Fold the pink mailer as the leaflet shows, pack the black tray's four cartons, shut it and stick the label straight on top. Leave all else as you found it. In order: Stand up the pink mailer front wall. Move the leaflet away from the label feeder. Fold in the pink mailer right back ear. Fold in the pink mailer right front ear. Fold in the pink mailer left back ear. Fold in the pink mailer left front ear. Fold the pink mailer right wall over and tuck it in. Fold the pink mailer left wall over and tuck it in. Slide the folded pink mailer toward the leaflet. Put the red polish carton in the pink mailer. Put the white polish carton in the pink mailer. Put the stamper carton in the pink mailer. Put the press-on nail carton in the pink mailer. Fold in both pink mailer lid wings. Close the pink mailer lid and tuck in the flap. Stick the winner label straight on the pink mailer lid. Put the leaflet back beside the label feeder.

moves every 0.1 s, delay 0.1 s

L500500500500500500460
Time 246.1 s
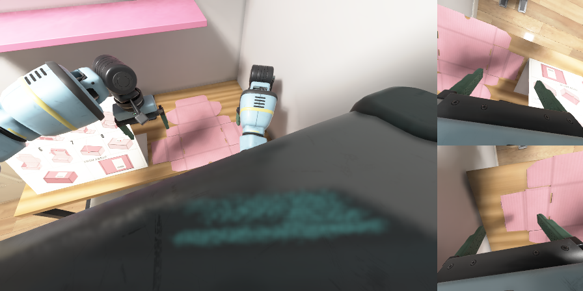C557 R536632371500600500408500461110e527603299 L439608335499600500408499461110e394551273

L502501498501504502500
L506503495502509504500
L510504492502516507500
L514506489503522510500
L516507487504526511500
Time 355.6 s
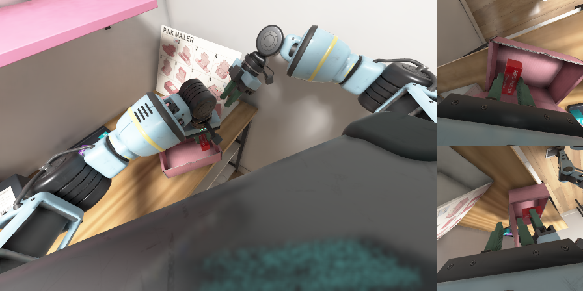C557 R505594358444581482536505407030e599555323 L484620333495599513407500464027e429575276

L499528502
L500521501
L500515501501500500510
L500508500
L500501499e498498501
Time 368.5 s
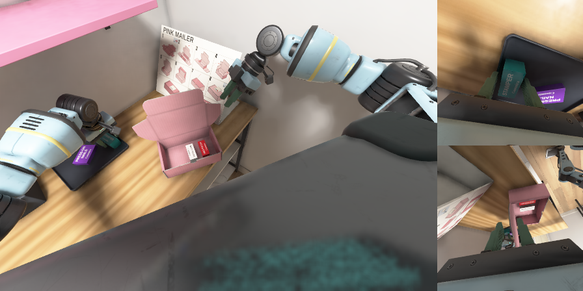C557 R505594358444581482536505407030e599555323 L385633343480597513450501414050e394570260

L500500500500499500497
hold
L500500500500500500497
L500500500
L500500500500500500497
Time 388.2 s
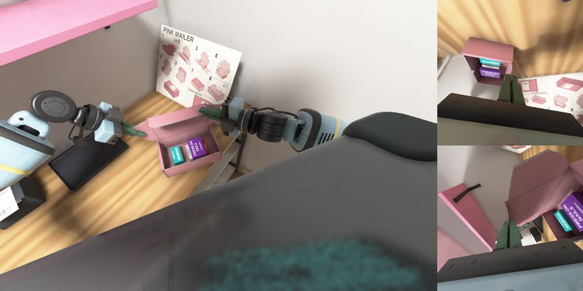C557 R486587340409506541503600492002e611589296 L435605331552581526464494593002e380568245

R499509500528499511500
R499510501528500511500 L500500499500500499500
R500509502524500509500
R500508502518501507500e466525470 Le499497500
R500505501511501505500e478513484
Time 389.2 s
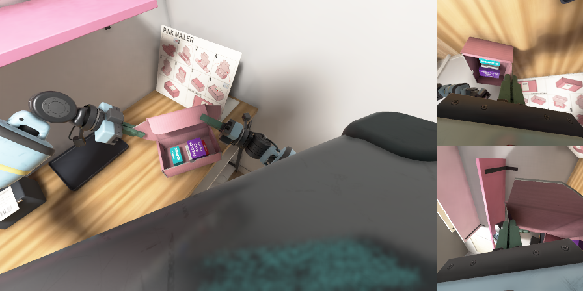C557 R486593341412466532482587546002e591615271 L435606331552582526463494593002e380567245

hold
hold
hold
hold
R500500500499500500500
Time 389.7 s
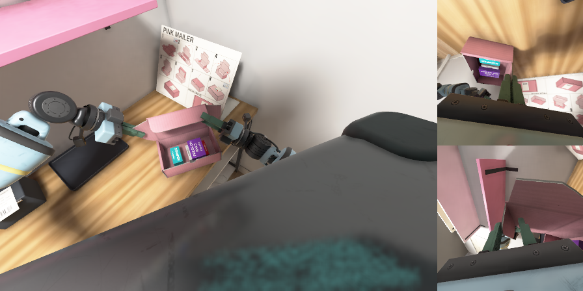C557 R486593341412465532483587546035e590615270 L435606331552581526463494593002e380567245

R503498499494500498500
R506495497487500495500
R510491496480499492500
R512488494475499490500
R513489493474500490500
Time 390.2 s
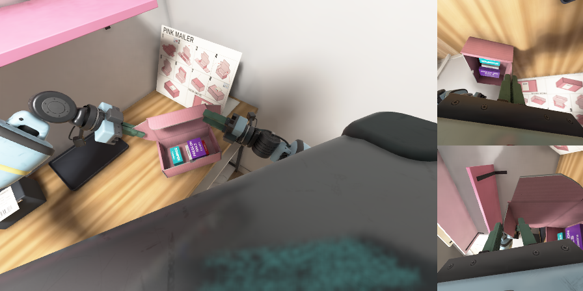C557 R490589339409486539492598519035e608601282 L435606331552581526463494593002e380567245

R514489494473500489500
R513490496474500489500
R513492498475501490500
R512498504474504490500e509452522
R512502510473506490500e503462517
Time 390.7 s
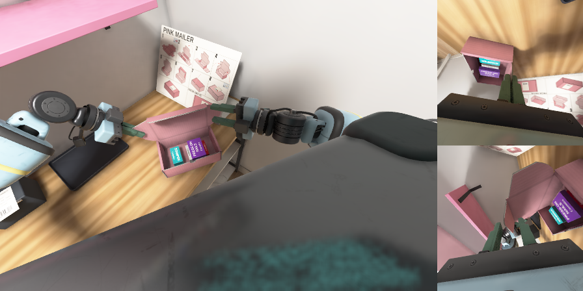C557 R497585337411523539511594469035e622568301 L435606331552581526463494593002e380567245

R511505514473506491500
R510506516473507491500
R509506517473507490500
R509505515473507491500
R509505515472507491500
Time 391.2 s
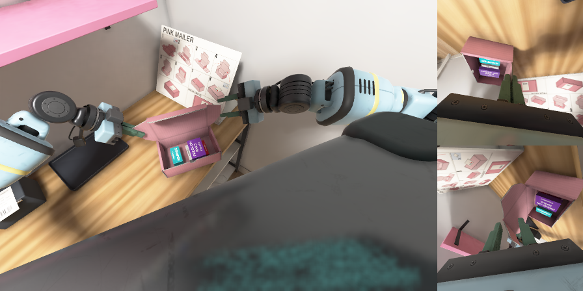C557 R503588346423557530518563425035e619556309 L435606331552581526463494593002e380567245

R509506515473507491500
R509506515473507491500
R509507515473507491493
R502512512478506492500
R494518509483505494493
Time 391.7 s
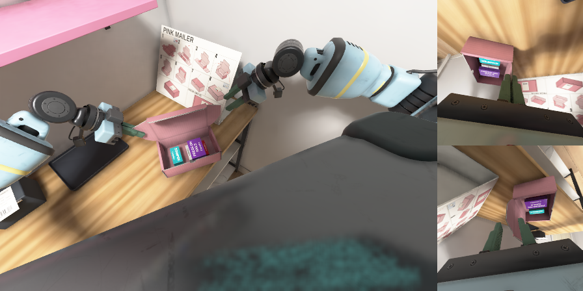C557 R507592354437577505513517402028e610555316 L435606331552581526463494593002e380567245

R488523505490503496500
R484525501
R483523500
R485519500
R491511500
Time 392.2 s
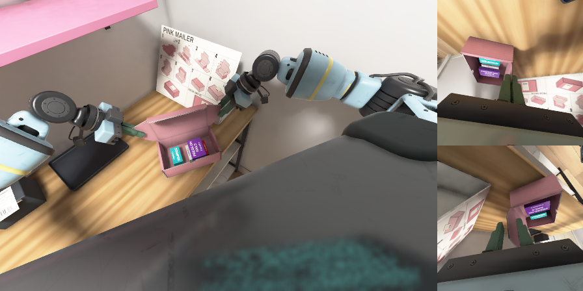C557 R499604355440580499511507401027e601561321 L435606331552581526463494593002e380567245

hold
hold
hold
R501500499500500500493 L503500496501486499500
R500500499500501500500 L505501493501472498500
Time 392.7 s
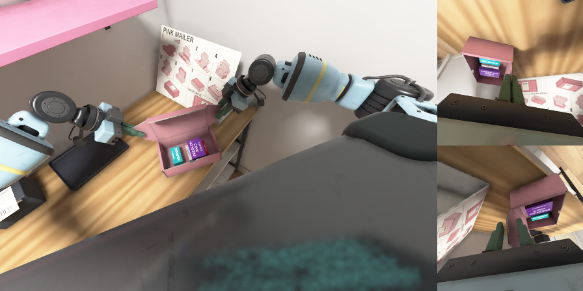C557 R498606355440580499511508401027e600561321 L435606331550581531456494589002e379567243

R500500496500507501493 L505500492501474497500
R501501492500514501493 L504500495501481498500
R501502489500520502500e512497494 L505501496502479498500
R500502487500526503495 L507501495502473498500
R498501486500528503500 L508501494502471497500
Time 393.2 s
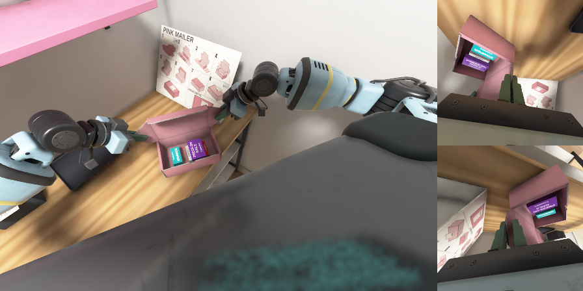C557 R499606351440578518481508402008e605561318 L438606327532578554419493559002e376570236

R497500488500529503497 L509501495501471497500
R495501491501529503500 L509502497501471497500
R496501493501530504497 L508503497502470497500
R495501493501530504500 L509502497503471497500
R495500494501530504500 L509502498503472497500
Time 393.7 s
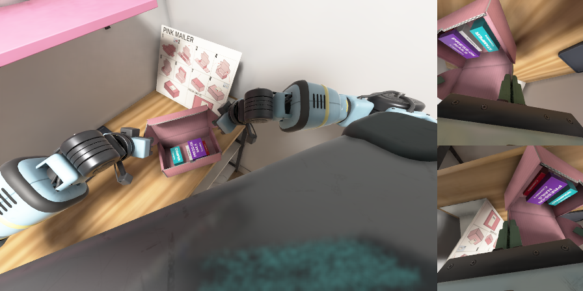C557 R496606345454574549432506427002e599571318 L443606325501574567400495506002e385581241

R494501495501529505504 L509503499503471497500
R493502495502528505500e463523502 L509504500504471497500e531517520
R494504494505526506500e465522499 L508505499507474498500
R496506493509522508500e473523494 L507507498511479499500
R501510492516511509500e494521489 L505511494518489504500
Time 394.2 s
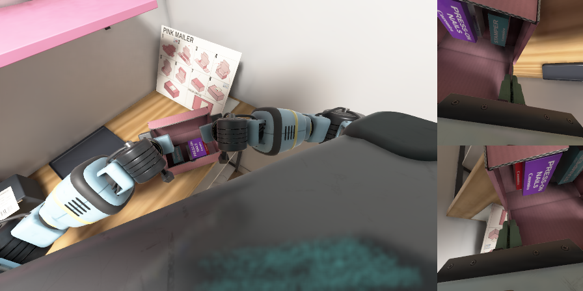C557 R493608341476564573405499470003e581585318 L448608325469564570409502458002e401591249

R505513492523500508500e513516485 L502515491522500509500
R506514493526494506500e520513484 L500517490524505513500
R506514494526493505500e518510486 L498516491522506514500
R505512495522494504500e513507489 L498514493518506513500
R504508497516496502500 L498511495513505510500
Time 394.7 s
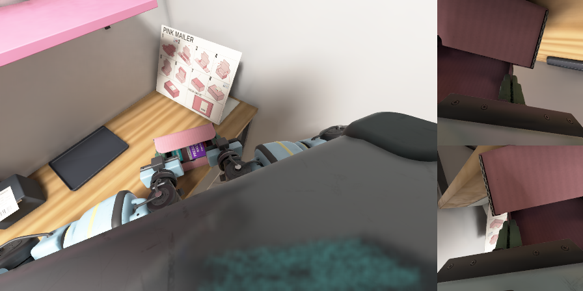C557 R496615337464523591407502463003e588591310 L449614320467523592406500466002e398597239

R503505498508497501500 L498507497506502505500
hold
hold
R501501500500499499500
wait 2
R500500500500500500500
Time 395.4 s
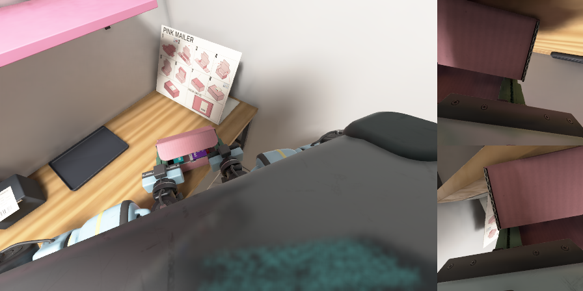C557 R496616337463516592408504462003e589592309 L450616319468516593405498468002e397597238

hold
hold
hold
R500500500500500500500
hold
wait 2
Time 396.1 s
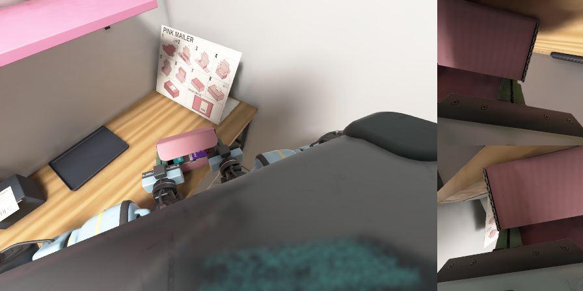C557 R496616337464516592407503463002e588593309 L450616319468516593405498468002e397597238

R500500500500500500514
hold
hold
hold
hold
R503498495500498499500
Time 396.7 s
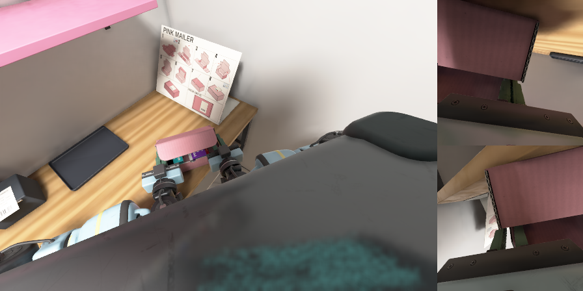C557 R496616337464516592407503463016e588593309 L449616319467516593405497467002e397597238

R508496485500497499500
R514495477499498499500
R520493473498499499540e517497494
R527491486492496498540e531480499
R534490509485493496540e550456504
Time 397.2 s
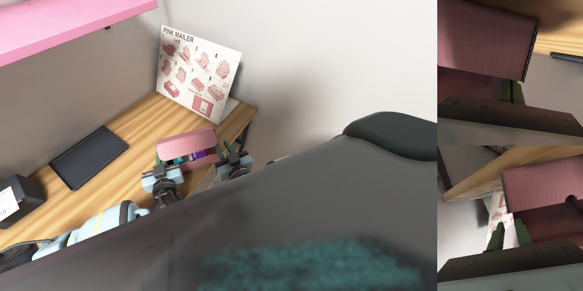C557 R505613327459522589409503458040e599589307 L449616319468516593405497468002e397597238

R528488521483490492537e547445506 L500502501500500500500
R513487521484489488500e531448508
R504486518486488485500
R500486516487487484500
R499487514487487484500
